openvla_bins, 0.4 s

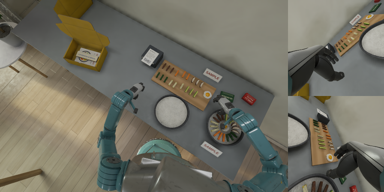R 430 64 915, 4 21 98, -19 -96 21, 56, tips 15 11 125, 21 82 125, 4 82 125. L -31 -16 959, 7 22 97, -54 83 -14, 42, tips 15 -19 124, 21 -75 125, 4 -76 125. Base. Camera 1066, -5 -26 -96

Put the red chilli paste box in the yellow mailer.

151 121 129 127 132 147 176 128 123 128 128 133 128 128 133 128 128 128 128 128 128 128 113 128 128 128 128 128 128 128 128 128 128 128 128
